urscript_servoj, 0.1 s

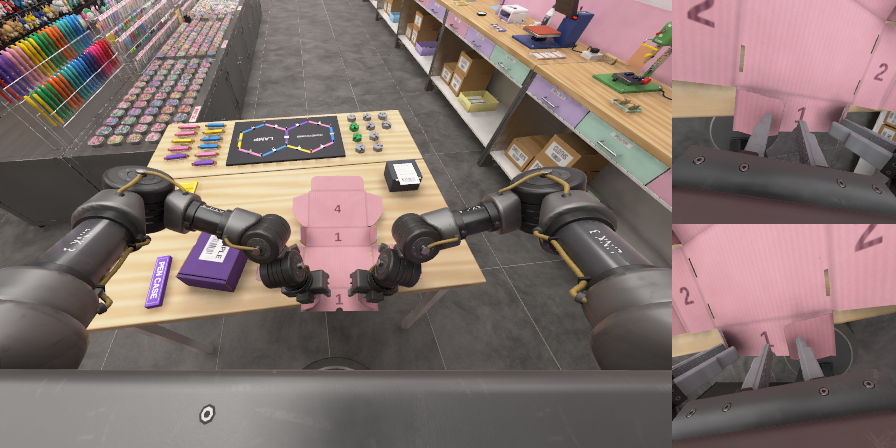R joints 72 22 -112 119 -49 -33 -7, 362 -62 52, 8 33 -94, 3 -94 -33, 34. L joints 72 19 -112 118 -51 -34 -3, 360 45 53, 9 -33 -94, 0 -94 33, 34. Torso joints 827. Base. Head 0 54. Camera 124 0 713, 59 0 -81, 0 -100 0
servoj([1.2595, 0.3863, -1.9632, 2.0719, -0.8592, -0.5704, -0.1253]) # right
rq_move(177) # right
servoj([1.2534, 0.3317, -1.9518, 2.0591, -0.8891, -0.5936, -0.0466]) # left
rq_move(175) # left
set_torso([0.827])
set_base([0.000, 0.000, 0.0000])
set_head([0.0014, 0.9428])

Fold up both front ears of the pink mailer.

servoj([1.3807, 0.2785, -2.0288, 2.2422, -1.1000, -0.7034, 0.2537]) # right
servoj([1.3786, 0.1969, -2.0183, 2.2203, -1.1569, -0.6984, 0.3760]) # left
set_base([0.000, 0.000, 0.0002])
